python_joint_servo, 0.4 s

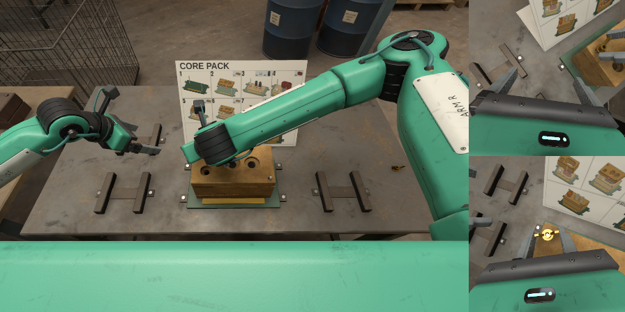R joints 88 11 -109 117 -141 69 91, 486 104 160, 52 32 -79, 52 -86 0, 45. L joints 24 64 -32 128 -115 65 4, 506 264 174, 41 -40 -82, -70 -72 0, 110. Torso joints 744. Base. Head 0 57. Camera 125 2 671, 54 0 -84, 0 -100 0
right.servo_j([1.539, 0.187, -1.905, 2.045, -2.456, 1.208, 1.581])
right.gripper.move(0.045)
left.servo_j([0.420, 1.123, -0.567, 2.230, -2.003, 1.131, 0.074])
left.gripper.move(0.110)
torso.move(0.744)
base.move(0.000, 0.000, 0.000)
head.move(0.000, 0.995)

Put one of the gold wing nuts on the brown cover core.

right.servo_j([1.539, 0.184, -1.919, 2.042, -2.465, 1.199, 1.592])
right.gripper.move(0.035)
left.servo_j([0.419, 1.123, -0.567, 2.228, -2.004, 1.129, 0.073])
torso.move(0.745)
head.move(0.000, 0.993)
